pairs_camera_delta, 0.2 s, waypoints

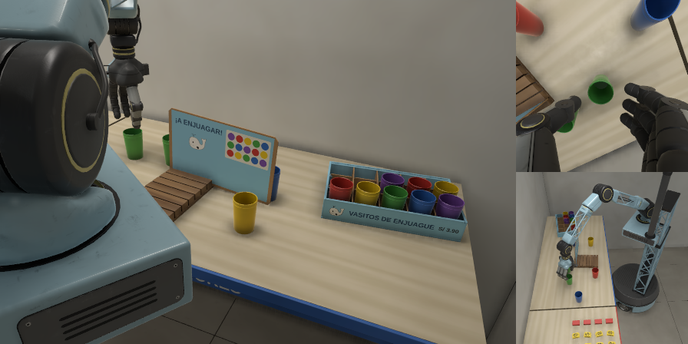R -385 -171 1184, -5 87 49, -53 -44 73, 72, tips 0 -49 175, 30 47 178, 0 47 178, -30 46 178. Base. Camera 584, 5 -87 -49

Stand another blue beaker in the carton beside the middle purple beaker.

position x=-57 y=-1 z=-4 rotation rx=+0.0 ry=-0.4 rz=-0.3 grip=+2 thumb thumb_x=+0 thumb_y=+0 thumb_z=+0 index index_x=+0 index_y=+0 index_z=+0 middle middle_x=+0 middle_y=+1 middle_z=+0 ring ring_x=+0 ring_y=+1 ring_z=+0 | base forward=+0 left=+0 turn_left=+0.0
